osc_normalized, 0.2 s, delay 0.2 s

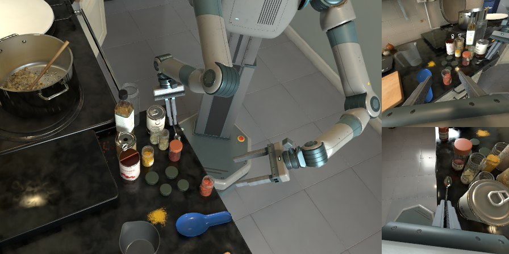R 363 -251 20, 43 25 -87, 36 -93 -9, 8. L 648 10 172, 9 -83 -55, -99 -11 0, 85. Camera 1240 -211 1178, -60 3 -80, -11 99 12

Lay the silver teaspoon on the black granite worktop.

[-0.003, -0.003, 0.000, 0.000, 0.000, 0.000, 1.00, 0.000, 0.000, 0.000, 0.000, 0.000, 0.000, -0.33]
